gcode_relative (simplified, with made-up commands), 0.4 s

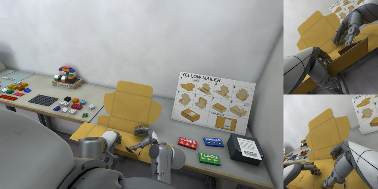R 560 -89 849, 4 88 -47, 100 -1 6, 89, tips 10 -2 134, 25 104 135, 7 104 135, -11 104 131. L 510 -7 807, 28 1 -96, -96 1 -28, 59, tips 12 -13 134, 25 -88 135, 6 -89 135, -11 -89 131. Base. Camera 4 -243 1437, 84 20 -50, 26 -96 6

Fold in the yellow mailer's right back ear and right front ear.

T1 G91 G1 X-13.9 Y-57.5 Z2.1 A5.7 B-0.2 C-8.1 S69.7
T1 M100 (thumb) 1.9 11.7 0.1
T1 M100 (index) -0.1 -11.6 0.0
T1 M100 (middle) 0.1 -11.3 0.0
T1 M100 (ring) 0.0 -12.2 1.1
T2 G91 G1 X0.0 Y-0.1 Z0.0 A0.0 B0.0 C0.0 S63.0
